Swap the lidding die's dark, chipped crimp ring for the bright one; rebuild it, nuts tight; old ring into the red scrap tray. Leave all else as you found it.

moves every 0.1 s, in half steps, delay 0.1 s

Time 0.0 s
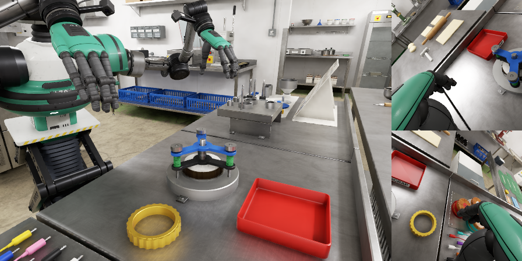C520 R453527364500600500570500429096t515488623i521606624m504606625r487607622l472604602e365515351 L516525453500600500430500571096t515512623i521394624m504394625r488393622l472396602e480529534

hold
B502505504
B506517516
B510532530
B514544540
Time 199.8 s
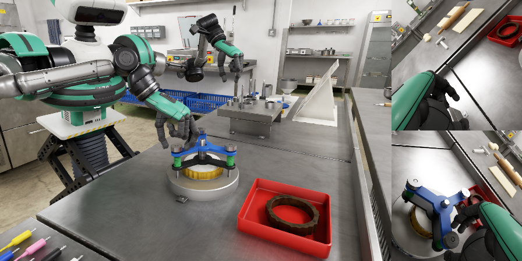C520 R488561388500600500600500502038t515521624i524573625m506573625r490540566l478539559e385525357 L532533470506600496423507563020t515477624i515429626m506456574r490459566l478461559e498536556

R500500500
R498500500500498500500
hold
R500498500
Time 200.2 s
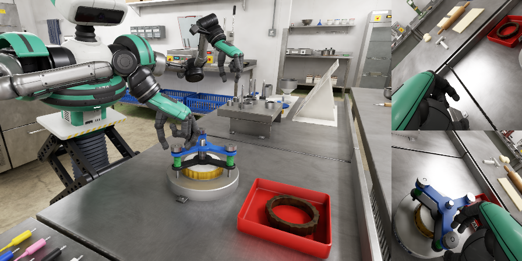C520 R488562388500600500599500513038t515521624i524573625m506573625r490540566l478539559e385525357 L532533470506600496423507563020t515477624i515429626m506456574r490459566l478461559e498536556

Rt500503500i500497500m500497500
R500502502t500505500i500495500m500495500
R500504502m500495500
Rt500504500i500495500m500495500
Rt500504500i500495500m500495500
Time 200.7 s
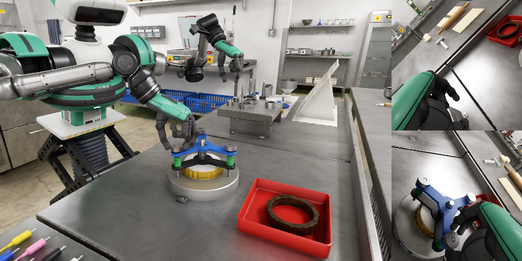C520 R488562388500600500599500513028t515525624i524569625m506568625r490540566l478539559e385526357 L532533470506600496423507563020t515477624i515429626m506456574r490459566l478461559e498536556

R500500500t500501500i500495500m500495500
Rt500499500i499499500m500495500
Rt501507499i499497499m500497499
Rt502521494i498491497m500493496r500500498l501500498
Rt503526491i498488496m500490495r500500497
Rt502524492l501501497
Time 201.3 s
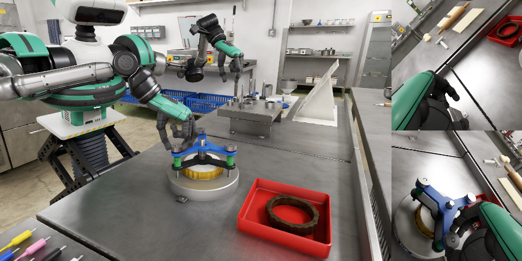C520 R488562388500600500599500513022t515527624i524565625m506564625r490540565l478539559e385526357 L532533470505600496423507563020t515477624i515429626m506456574r490459566l478461559e498536556

Ri498488497m500489496r500500497
R500500500500502500500t502524492i498487496r500500497l501501498
R500500500500516500500r500500497l500500498
R500500500500530500500
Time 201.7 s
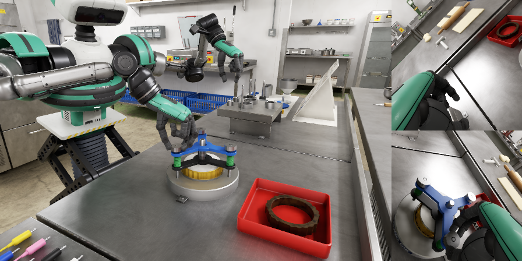C520 R488562388500600500599500511021t515528624i524565625m507564625r490540561l479540555e385526357 L532533470506600496423507563020t515477624i515429626m506456574r490459566l478461559e498536556

R500500500500538500500r500501497l500500498
R500500500498540502500
R500500498498540502500t506523492i498488496r500501497l500501498
R500500500500538500500l500501498
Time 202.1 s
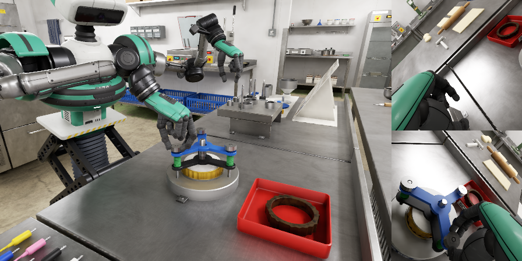C520 R488562388500600500599500487020t511528624i524564625m507563625r490541558l479540553e386525357 L532533470506600496423507563020t515477624i515429626m506456574r490459566l478461559e498536556

R500500500500538500500t509525492m499489495r500501498e519490504
R500500500500540500500t510528490i498487496m499488494l500501499
R502498500500540500500t511530488i497485495m498486493r499502499
R500498502500538500500t513532487
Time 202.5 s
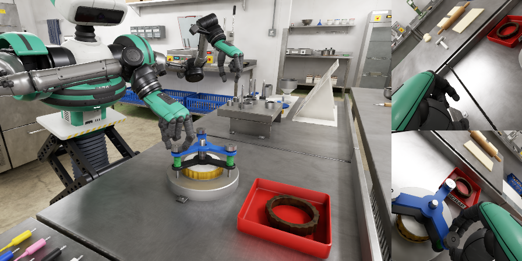C520 R488562388500600500590500457018t508530623i525563625m507562625r490542556l478542551e390524358 L532533470506600496423507563020t515477624i515429626m506456574r490459566l478461559e498536556

R500498500498528500500t515532487m499486493
R500498500498520500500t516532487i497485495m500486494
R500498500500516502500
R502500502500514502500
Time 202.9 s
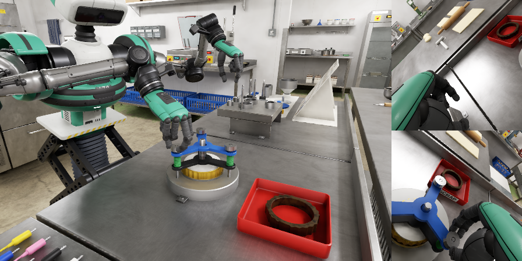C520 R488562388500600499580500440018t509530623i524563625m506562625r490543556l478542551e394523359 L531533470506600496423507563020t515477624i515429626m506456574r490459566l478461559e498536556

R502500502500514500500
R502500502500514500500t517532486i497484494
R500500500500514500500
R500500500500500500500
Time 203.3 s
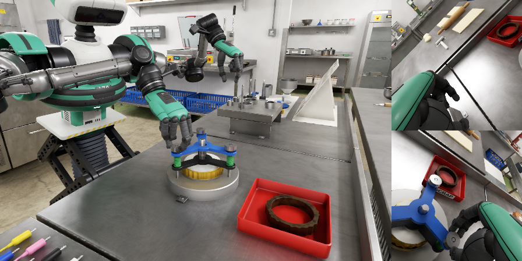C520 R488562388500600500574500433017t508530623i525562625m506562625r490543556l478542551e396523360 L531533470506600496423507563020t515477624i515429626m506456574r490459566l478461559e498536556

Rt519532486
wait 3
Rt515531487m499488494
R502498504t508516496i498492498m500494498
Rt500499500i500501500m501500500
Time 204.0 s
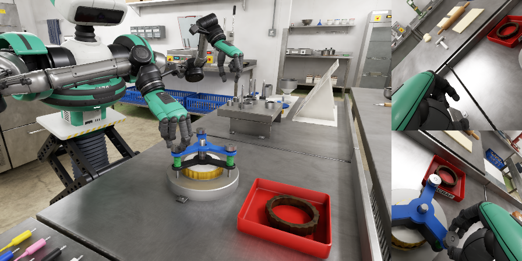C520 R488562388500600500575500434018t512529624i525563625m506561624r490543556l478542551e396523360 L531533470506600496423507563020t515477624i515429626m506456574r490459566l478461559e498536556

Rm500501500
R502498502t501499500i500502500m500501500
R502496502t502499500i500502500m500502500
R500494502t502498500i500503500m500503500
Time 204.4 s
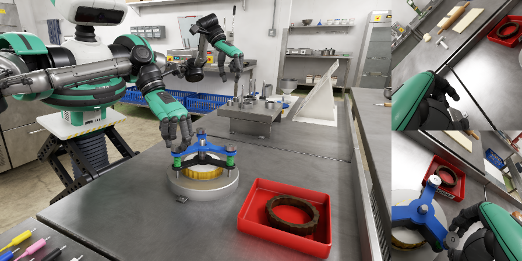C520 R488562388500600500575500434022t510526624i525565625m506563625r490543556l478542551e396523360 L532533470506600496423507563020t515477624i515429626m506456574r490459566l478461559e498536556

R500482502t503493500i500508500m500510500r500499502l500500502
R506470503500498500500t504493500i499507500m500508500r500498506l501498505
R529466504500492500500t502496500r500499504l500499503
R555472503500484500500t501500500i499501500r501497504l501498505
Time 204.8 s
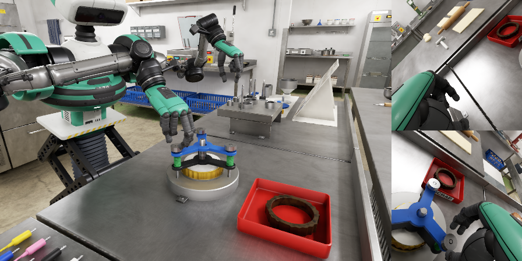C520 R489559389500600500575500434036t514520624i525572625m506571625r490542558l478541553e397522360 L532533470506600496423507563020t515477624i515429626m506456574r490459566l478461559e498536556

R579484504500476500500r500498504
R593494504500472500500
R599498503500470500500r500500502l500500502
R595502504502470498500r500500502
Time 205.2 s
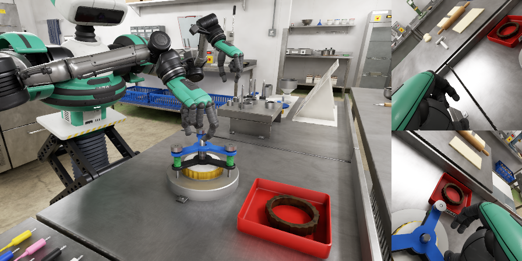C520 R504555389499600500585501447038t515520624i524573625m506573625r490539564l479539558e407520365 L532533470506600496423507563020t515477624i515429626m506456574r490459566l478461559e498536556

R581512504502474498500
R561524502500480498500r500501501
R532532500r500501501
R511534505500496498500
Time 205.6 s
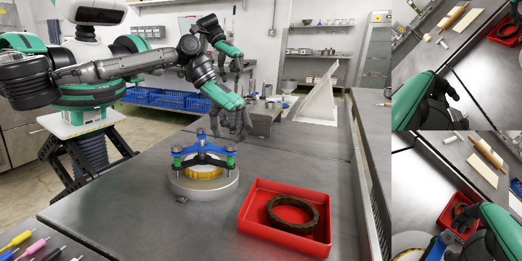C520 R520556390499600500593502462037t515520624i524573625m506573625r490539565l478539559e418521372 L532533470506600496423507563020t515477624i515429626m506456574r490459566l478461559e498536556

R509524523
R512510543500500498500
R496502545
R471500528
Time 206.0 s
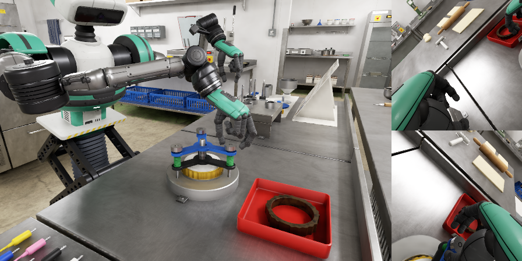C520 R524562394499600500594501465037t515520624i524573625m506573625r490540566l478539559e421523374 L532533470506600496423507563020t515477624i515429626m506456574r490459566l478461559e498536556

R464498486
R468498452
R473500431
R481502416m498496499
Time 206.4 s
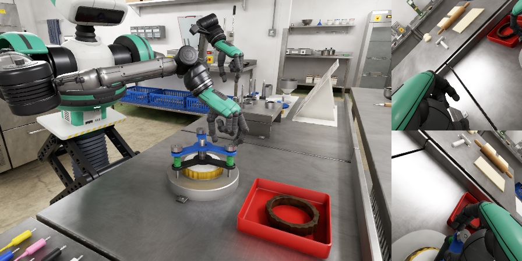C520 R519562396501600501594500467040t515520624i524573625m510577626r490540566l478539559e416523371 L532533471505600496423507563020t515477624i515429626m506456574r490459566l478461559e498536556

R521504431m496487498
R559502456i496493499m498492498
R562498508500496500500m499499500
R538498544498488500500i500499500
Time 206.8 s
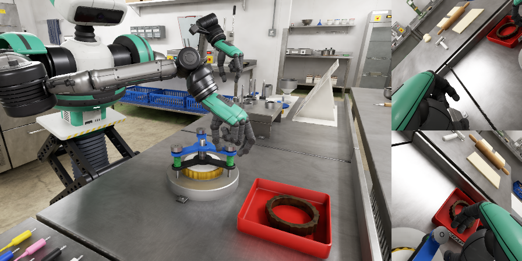C520 R523562383500600501594501465037t515520624i524573625m507571625r490540566l478539559e417523372 L531533469506600496423507563020t515477624i515429626m506456574r490459566l478461559e498536556

R522498558498482498500t502501500
R516498562502478498500t510504501m500501500
R496498545502476498500t518508501
R477496523502476498500t523513502
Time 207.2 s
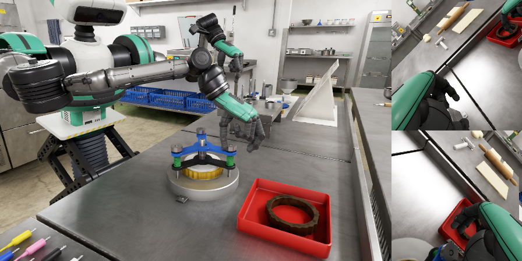C520 R527562390499600499597501476047t498511623i524573625m506572625r490540566l478539559e422523376 L531533469506600496423507563020t515477624i515429626m506456574r490459566l478461559e498536556

R473496497500478500500t521516500
R479496476500478500500t505506499
R487498477t496499500
Rt493496500
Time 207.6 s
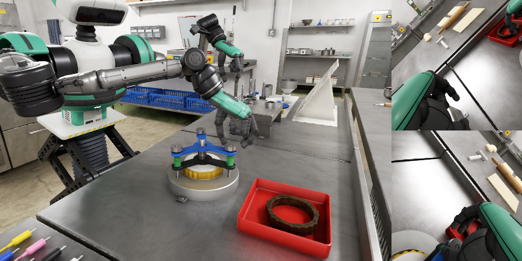C520 R524562391500600500600500494033t522524624i524572625m506573625r490540566l478539559e417524372 L532533471505600496423507563020t515477624i515429626m506456574r490459566l478461559e498536556

Rt493497500
Rt497498500
Rt499502500i500497500m500498500
R498502500t500504500i500495500m500495500
